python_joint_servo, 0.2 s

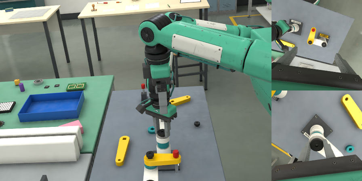R joints 108 2 -107 85 -70 76 30, 557 103 143, 0 0 -100, 73 -69 0, 36. L joints 142 43 -121 90 -55 98 -141, 567 300 399, 0 0 -100, 0 100 0, 110. Torso joints 576. Base. Camera 630 1148 888, 1 -88 -47, -99 4 -10
right.servo_j([1.888, 0.040, -1.872, 1.477, -1.224, 1.321, 0.530])
right.gripper.move(0.036)
left.servo_j([2.470, 0.758, -2.116, 1.564, -0.961, 1.712, -2.468])
left.gripper.move(0.110)
torso.move(0.576)
base.move(0.000, 0.000, 0.000)

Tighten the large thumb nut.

right.servo_j([1.924, 0.030, -1.919, 1.475, -1.167, 1.286, 1.023])
right.gripper.move(0.026)
